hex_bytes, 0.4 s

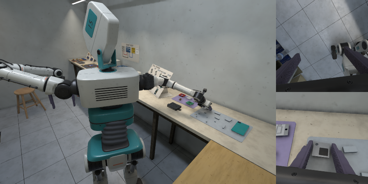R 646 620 1033, 64 64 41, 54 0 -84, 53. L -546 532 868, 0 100 0, 95 0 30, 128. Base. Camera 1446, 1 42 91, 100 -2 0

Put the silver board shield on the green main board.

800800800800800800A19800800800800800800000800800800
